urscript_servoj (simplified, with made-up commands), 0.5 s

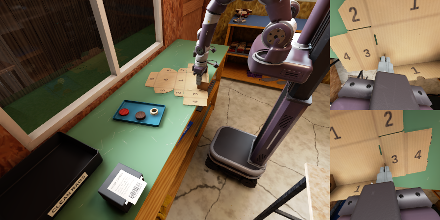R joints -22 53 21 83 1 23 0, 458 -30 55, 0 0 -100, 36 -93 -1, 2. L joints -5 27 56 86 1 12 6, 379 159 54, -1 0 -100, 3 -100 0, 2. Torso joints 805. Base. Camera 88 1014 648, 40 -61 -68, -86 -52 -4
right: servoj([-0.3779, 0.9215, 0.3671, 1.4519, 0.0125, 0.3985, 0.0018])
right: rq_move(250)
left: servoj([-0.0925, 0.4664, 0.9698, 1.5097, 0.0204, 0.2022, 0.0979])
left: rq_move(250)
set_torso([0.805])
set_base([0.000, 0.000, 0.0000])

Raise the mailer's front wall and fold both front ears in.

right: servoj([-0.3768, 0.9099, 0.3697, 1.4633, 0.0099, 0.3970, -0.0113])
right: rq_move(246)
left: servoj([-0.0235, 0.4220, 0.9997, 1.5343, -0.0020, 0.1897, 0.4475])
left: rq_move(245)
set_torso([0.802])
set_base([0.000, 0.000, -0.0001])
